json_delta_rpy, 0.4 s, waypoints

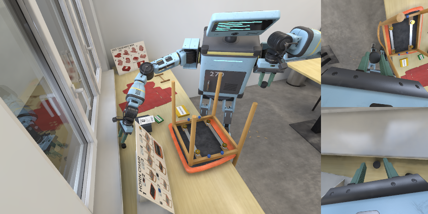R 583 -618 91, 34 -36 -87, -73 -69 0, 50. L 390 164 466, 0 0 -100, 0 -100 0, 29. Base. Camera 1242 -124 945, -75 -23 -62, -25 97 -6

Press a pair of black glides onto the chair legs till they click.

{"right": {"position": {"x": -0.4, "y": 1.2, "z": -7.2}, "rotation": {"roll": 0.0, "pitch": -0.1, "yaw": -0.1}}, "left": {"position": {"x": -0.1, "y": -0.2, "z": 0.3}, "rotation": {"roll": -0.2, "pitch": -0.6, "yaw": 0.0}, "grip": 0.00}, "base": {"forward": -0.2, "left": 0.0, "turn_left": -0.1}}
